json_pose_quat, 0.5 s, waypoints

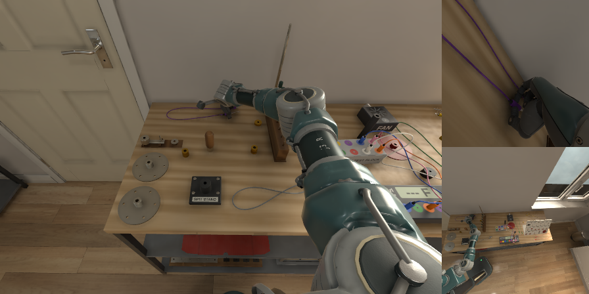R 714 -432 -2, -8 -25 -96, 94 -33 0, 1, tips 17 35 105, 20 57 108, 6 44 64, -9 41 57, -21 41 52. Base. Camera 121 -44 596, 56 -33 -76, -51 -86 0
{"arm": {"position": [0.714, -0.432, -0.002], "rotation": [0.078, 0.809, 0.573, -0.107], "gripper": 0.001, "thumb": [0.017, 0.035, 0.105], "index": [0.020, 0.057, 0.108], "middle": [0.006, 0.044, 0.064], "ring": [-0.009, 0.041, 0.057], "little": [-0.021, 0.041, 0.052]}, "base": [0.000, 0.000, 0.000]}

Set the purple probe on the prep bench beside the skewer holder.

{"arm": {"position": [0.714, -0.431, 0.031], "rotation": [0.099, 0.807, 0.574, -0.097], "gripper": 0.000, "thumb": [0.018, 0.040, 0.104], "index": [0.020, 0.051, 0.104], "middle": [0.006, 0.045, 0.063], "ring": [-0.010, 0.044, 0.055], "little": [-0.021, 0.041, 0.051]}}
